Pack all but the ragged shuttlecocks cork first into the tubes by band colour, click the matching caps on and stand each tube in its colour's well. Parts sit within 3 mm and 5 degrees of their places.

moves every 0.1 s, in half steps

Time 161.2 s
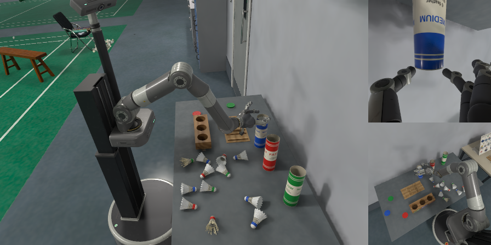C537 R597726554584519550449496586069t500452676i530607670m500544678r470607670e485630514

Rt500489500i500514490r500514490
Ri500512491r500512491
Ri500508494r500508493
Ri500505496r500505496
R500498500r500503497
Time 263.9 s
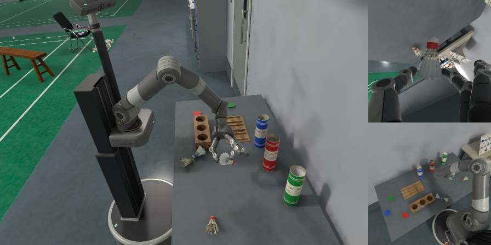C537 R532728476498553415580450467058t500457676i530610669m500538678r470606670e473617505

R566466532481472513500
R566468530481470513500
R566468532481470513500
R565468534481472513500
R566470532479472514500
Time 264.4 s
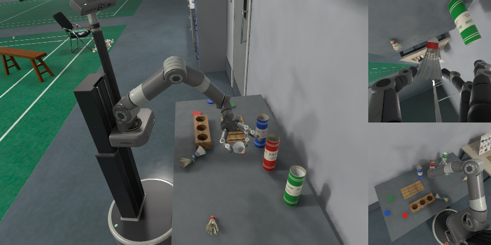C537 R551718485516538409591458499058t500457676i530610669m500538678r470606670e479621512

R566470530479470514500e517518511
R566470530481470513500e512516504
R566470530481472513500e511514507
R566470532481470513500e511514507
R567472534481470513500e509512501
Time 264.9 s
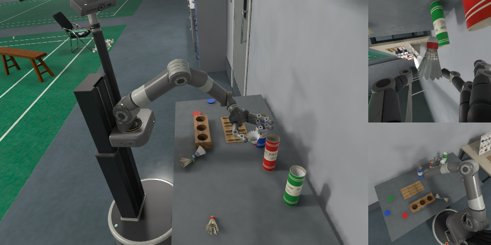C537 R570710494537525410592474530058t500457676i530610669m500538678r470606670e483626515

R566472530481470513500e510512499
R567474529481470513500e509512497
R568476531481470513500e507514495
R568476531481470513500e506514494
R568482531483470512500
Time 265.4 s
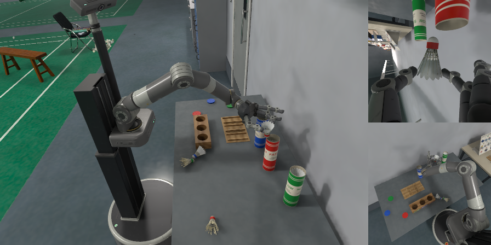C537 R590702503557516419582494557058t500457676i530610669m500538678r470606670e486630514

R567490528483470512500
R550510521485474512500
R527526510488480508500
R511522502493486505500
R504510499
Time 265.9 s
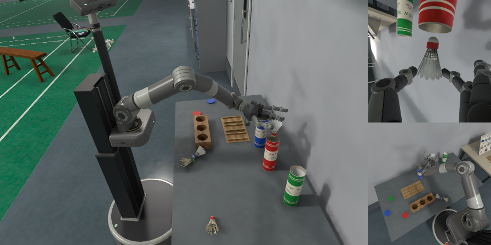C537 R599705507569512429571507570058t500457676i530610669m500538678r470606670e488634514

R500504500
hold
hold
hold
R497526499500498500500
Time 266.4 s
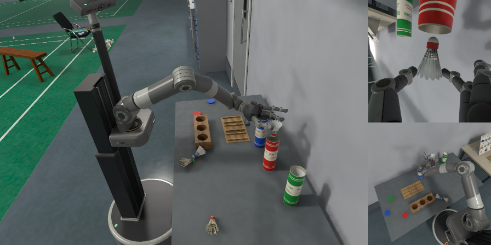C537 R599706507570512429570507571058t500457676i530610669m500538678r470606670e488634513

R497554499e517534494
R500570500e524548496
R501568497
R500556500
R500538500
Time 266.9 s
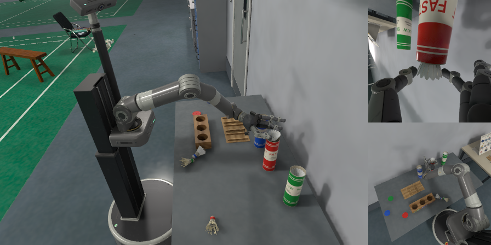C537 R599723507570512430570507571058t500457676i530610669m500538678r470606670e493645514

R498522501
R498512501500498500500
R500506500
hold
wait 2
Rt500503500m500497500
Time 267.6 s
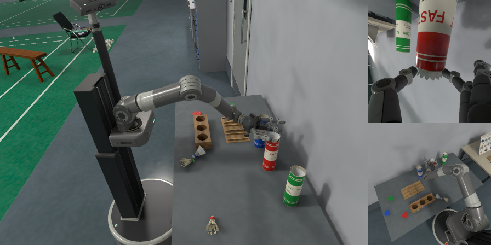C537 R599725507571512430570507572058t500457676i530610669m500538678r470606670e494647514

R500498500t500501500m500499500
Rt500498500m500501500
Rt500497500m500503500
Rt500495500m500504500
Rt500492500i500504497m500509500r500505497
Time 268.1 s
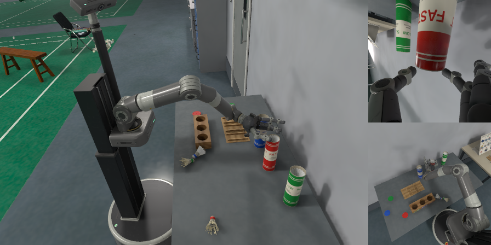C537 R599725507571512430570507572065t500454676i530610669m500542678r470606670e494647514

Ri500509493m500509500r500512492
Ri500510492r500513491
Rt500497500i500510492r500512491
Rr500508494
Ri500504496r500505496
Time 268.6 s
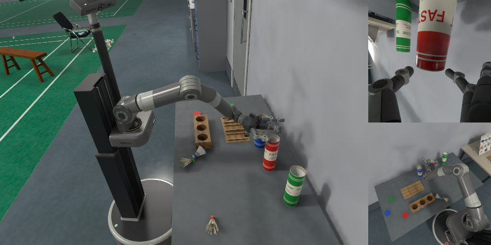C537 R599725507571512430569507572079t500448676i530623658m500550678r470623658e494647514

R500498500
Ri500501498r500501499
R498498501i500503497
R498484501504506499500i500503497r500503497
R498460501510514499500e492482503
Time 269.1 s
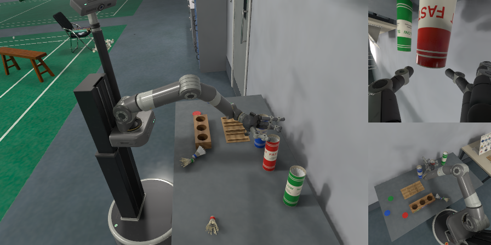C537 R599723507568513428572505569079t500448676i530619662m500550678r470623659e494646514

R480456509518520498500i500503497e491474503
R450472515522526497500i500503497r500503497
R429492523524528496500i500503497
R424508526524528496500i500503497
R424516524522530497500i500505496
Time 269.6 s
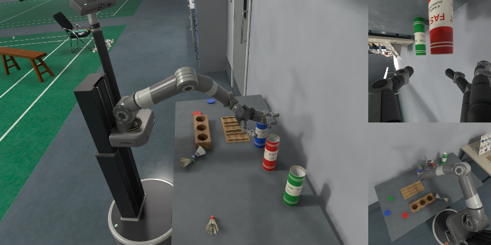C537 R583719512551528419586489550079t500448676i530616665m500550678r470622659e491637517

R423522523523532498500e494484519
R426524524525530498500i500505496e494486513
R425524522525530498500i500505496e492482513
R425524522525530498500i500504496e490480514
R427526521525530498500e489482512
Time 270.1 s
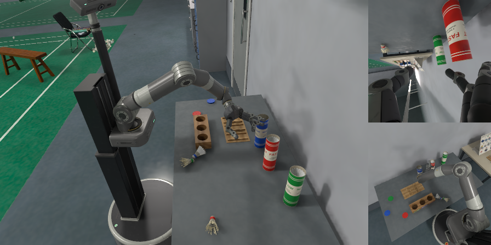C537 R562726518530546416595478522079t500448676i530621660m500550678r470622659e488632521

R427528521525530498500i500504496e490484508
R427530521525530498500i500503497e490484501
R427530521525530498500e490484497
R426532519525530498500e489484493
R426532519525530498500i500503497e487484488
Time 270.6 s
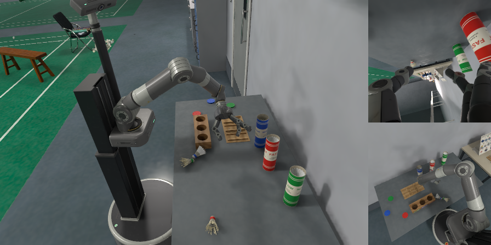C537 R541735524510564424596473490079t500448676i530620661m500550678r470622659e485626521

R426532519525530498500e487486481
R428534519525530498500i500503497
R428536519525530498500i500503497
R427536517525528498500i500503497
R429536516525528498500i500503497
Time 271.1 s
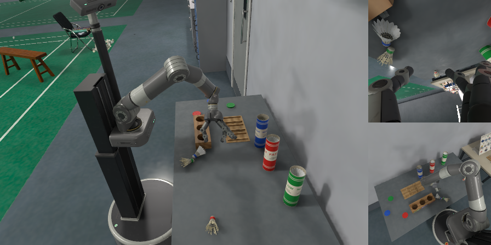C537 R521744529494579439588476460079t500448676i530617663m500550678r470622659e481622516

R429538516527530497500i500503497
R430540518527530497500e484496455
R432540517525528498500i500505496e485500450
R433542515525528498500i500506495
R435548514527528497500
